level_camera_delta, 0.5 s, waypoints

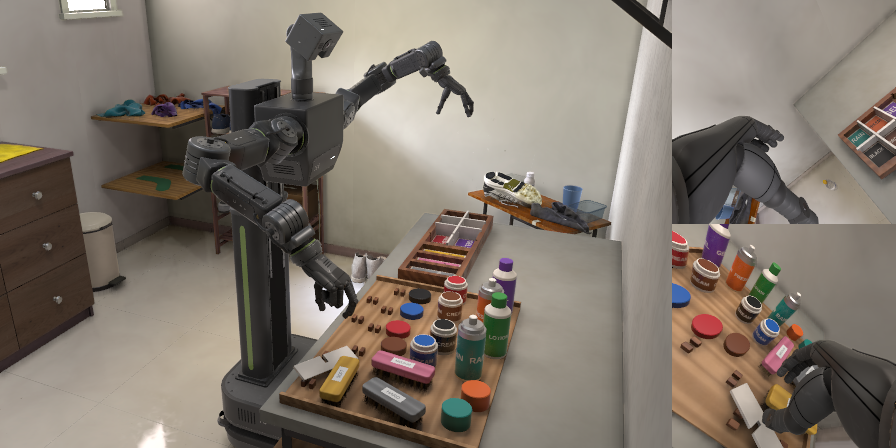R -3 603 1052, 1 100 0, 91 0 -41, 40, tips 12 13 104, 20 66 105, 6 66 105, -8 34 56, -18 33 50. L 378 389 1932, 0 100 0, -92 0 39, 81, tips 13 10 103, 18 -89 104, 3 -90 105, -11 -90 102, -24 -88 86. Base. Camera 734, 0 37 93, 100 0 0

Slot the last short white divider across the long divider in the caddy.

R487507478500504501499t500500500i500500500m500500500r500500500l500500500 L500500500
